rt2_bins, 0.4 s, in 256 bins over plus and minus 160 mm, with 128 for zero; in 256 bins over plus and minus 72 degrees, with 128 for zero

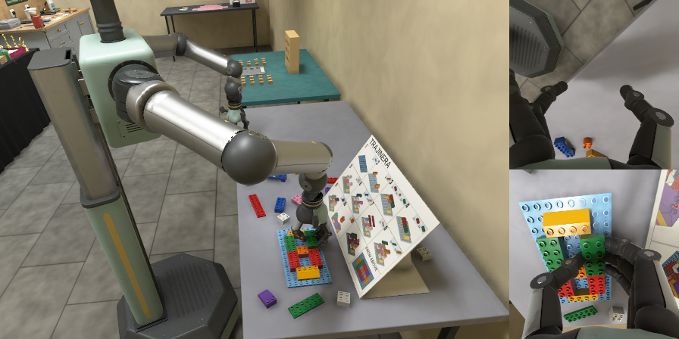R 450 -422 795, 4 3 -100, 94 -34 2, 26, tips 0 -22 144, 23 21 146, 0 21 146, -23 22 146. L 475 259 820, 0 1 -100, 92 39 1, 76, tips 0 48 145, 23 -102 129, 0 -46 146, -23 -101 131. Base. Camera 38 -1030 1558, 30 77 -57, 91 -40 -6

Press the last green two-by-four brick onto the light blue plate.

0 128 130 124 124 129 128 233 128 128 128 128 128 128 128 128 128 128 128 128 128 128 128 128 128 128 101 128 128 128 128 128 128 128 128 128 128 128 128 128 128 128
